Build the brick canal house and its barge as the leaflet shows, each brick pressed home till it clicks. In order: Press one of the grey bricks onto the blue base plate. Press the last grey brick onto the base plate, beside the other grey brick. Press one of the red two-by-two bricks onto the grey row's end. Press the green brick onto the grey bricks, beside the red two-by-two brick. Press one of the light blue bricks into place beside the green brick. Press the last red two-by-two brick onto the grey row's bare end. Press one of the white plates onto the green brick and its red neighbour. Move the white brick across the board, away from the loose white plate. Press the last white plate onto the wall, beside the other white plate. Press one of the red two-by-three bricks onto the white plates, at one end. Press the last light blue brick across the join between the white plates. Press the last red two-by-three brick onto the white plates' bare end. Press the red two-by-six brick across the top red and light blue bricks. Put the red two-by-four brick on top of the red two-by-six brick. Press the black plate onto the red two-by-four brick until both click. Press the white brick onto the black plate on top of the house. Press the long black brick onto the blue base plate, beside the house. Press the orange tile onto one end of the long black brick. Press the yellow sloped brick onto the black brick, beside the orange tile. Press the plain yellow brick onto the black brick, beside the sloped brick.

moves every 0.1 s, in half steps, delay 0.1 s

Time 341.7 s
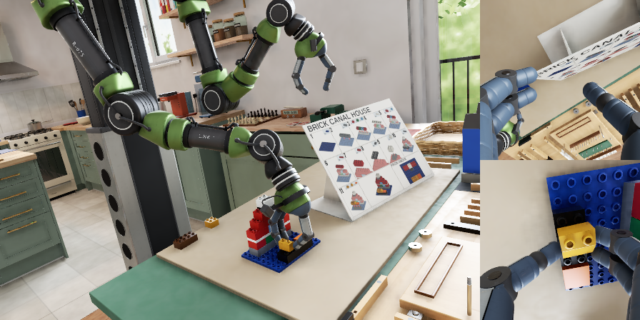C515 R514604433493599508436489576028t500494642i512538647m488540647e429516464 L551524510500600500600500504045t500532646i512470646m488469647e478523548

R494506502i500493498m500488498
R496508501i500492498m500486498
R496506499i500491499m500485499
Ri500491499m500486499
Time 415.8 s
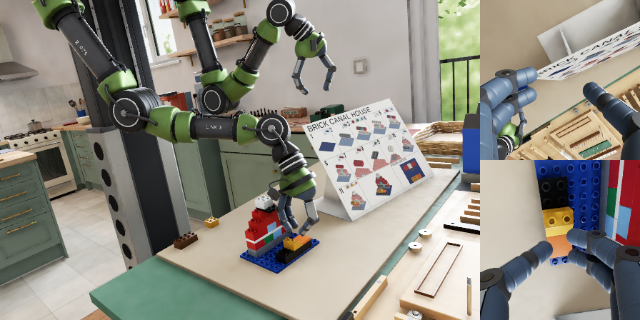C515 R517597440488598512434483573014t500484645i512515646m488515647e431515465 L551524510500600500600500504045t500532646i512470646m488469647e478523548

R514430480
R513406483
R494400502
R461414533
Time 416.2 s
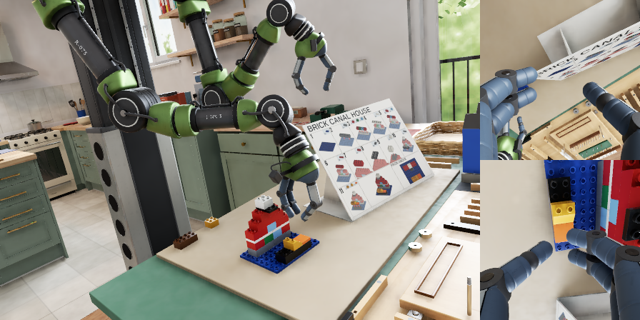C515 R520584437488599512434483574014t500484645i512515646m488515647e432514464 L551524510500600500600500504045t500532646i512470646m488469647e478523548

R433434562500498500500
R415448578
R411456584
R409464585
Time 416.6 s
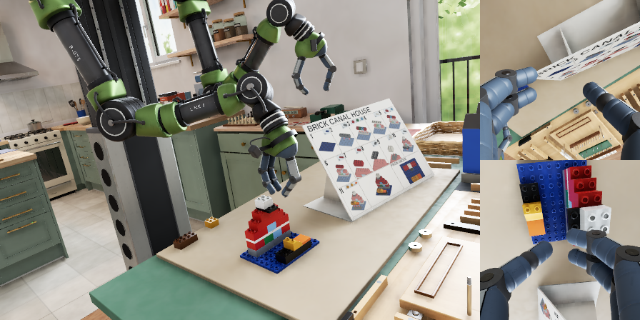C515 R509572447489599512434484573014t500484645i512515646m488515647e421519469 L551524510500600500600500504045t500532646i512470646m488469647e478523548

R407476586
R408490587
R408508587500498500500
R409524585
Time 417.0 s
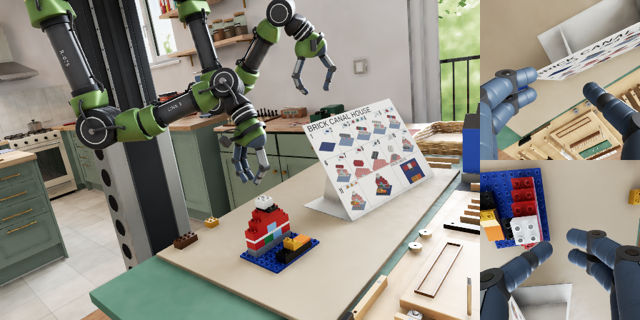C515 R493568462489599512434484573014t500484645i512515646m488515647e405523473 L551524510500600500600500504045t500532646i512470646m488469647e479523547

R412540582
R417554578
R420564575
R423572571502498499500
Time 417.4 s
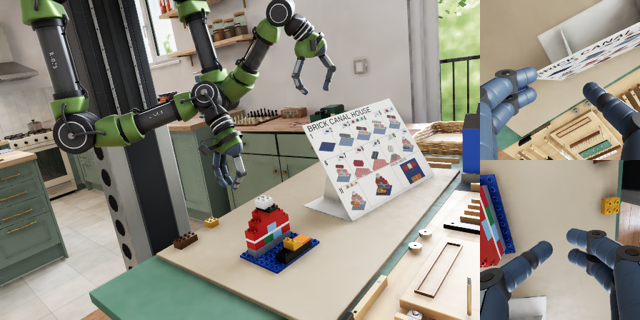C515 R478576476489599511433484573014t500484645i512515646m488515647e389523474 L551524510500600500600500504045t500532646i512470646m488469647e479523547

R425574571
R425574571
R430568567
R439560555
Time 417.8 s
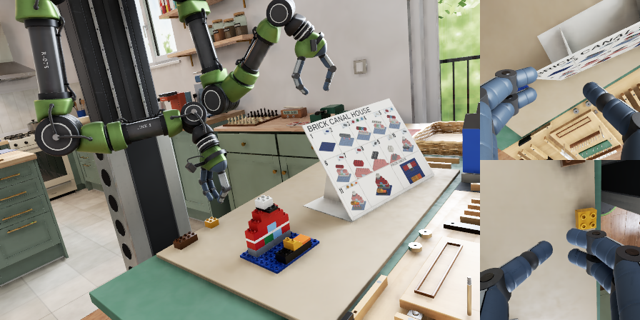C515 R465589489489599511432484572014t500484645i512515646m488515647e379522470 L551524510500600500600500504045t500532646i512470646m488469647e479523547

R457542540
R476522521
hold
hold
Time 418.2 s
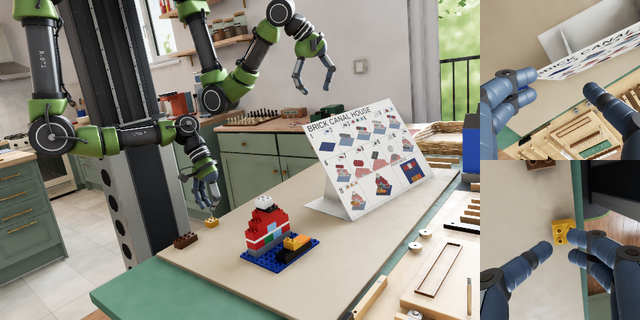C515 R459596495489599511432484572014t500484645i512515646m488515647e376521466 L551524510500600500600500504045t500532646i512470646m488469647e479523547

hold
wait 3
R497500503
hold
hold
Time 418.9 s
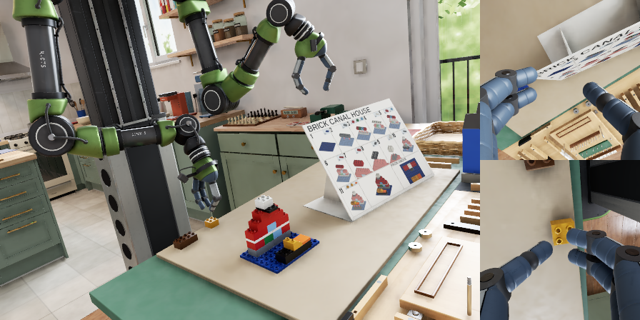C515 R458596495489599512432484572014t500484645i512515646m488515647e376521466 L551524510500600500600500504045t500532646i512470646m488469647e479523547

hold
R498498501i500511500m500511500
Ri500513501m500513501
Ri500513501m500513501
Ri500514501m500514501
